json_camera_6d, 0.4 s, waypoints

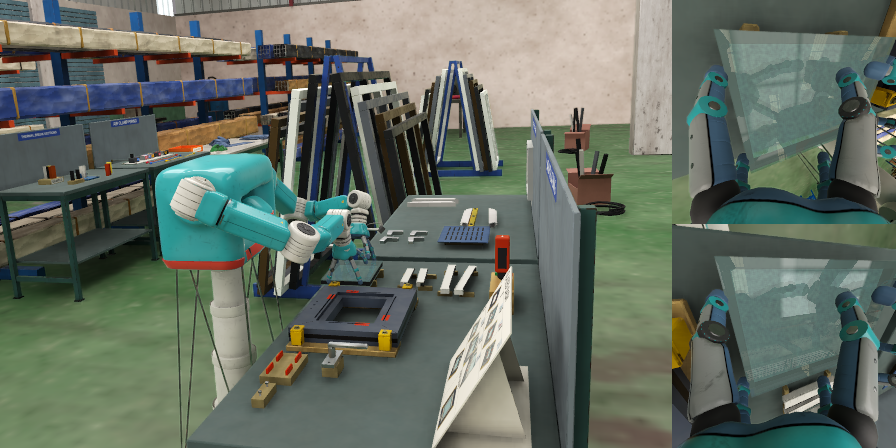R 40 159 2173, 15 81 57, 84 -41 36, 126, tips 0 -76 122, 73 0 123, 0 73 123, -75 0 122. L 74 123 2305, -5 98 -18, 50 -13 -86, 126, tips 0 73 123, 76 0 122, 0 -76 122, -73 0 123. Base. Camera 712, -5 -97 -22
{"right": {"position": [0.040, 0.159, 2.173], "rotation": [-0.527, -0.426, 0.736, 0.837, -0.412, 0.361], "gripper": 0.126, "thumb": [0.000, -0.076, 0.122], "index": [0.073, 0.000, 0.123], "middle": [0.000, 0.073, 0.123], "ring": [-0.075, 0.000, 0.122]}, "left": {"position": [0.074, 0.123, 2.305], "rotation": [0.864, 0.134, 0.484, 0.500, -0.131, -0.856], "gripper": 0.126, "thumb": [0.000, 0.073, 0.123], "index": [0.076, 0.000, 0.122], "middle": [0.000, -0.076, 0.122], "ring": [-0.073, 0.000, 0.123]}, "base": [0.000, 0.000, 0.000]}

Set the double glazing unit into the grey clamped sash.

{"right": {"position": [0.039, 0.148, 2.179], "rotation": [-0.529, -0.442, 0.724, 0.834, -0.428, 0.348], "gripper": 0.120, "thumb": [0.000, -0.061, 0.126], "index": [0.073, 0.000, 0.123], "middle": [0.000, 0.072, 0.123], "ring": [-0.064, 0.000, 0.126]}, "left": {"position": [0.071, 0.117, 2.295], "rotation": [0.867, 0.147, 0.475, 0.494, -0.147, -0.857], "gripper": 0.120, "thumb": [0.000, 0.073, 0.123], "index": [0.060, 0.000, 0.128], "middle": [0.000, -0.062, 0.127], "ring": [-0.073, 0.000, 0.123]}, "base": [0.000, 0.000, 0.000]}
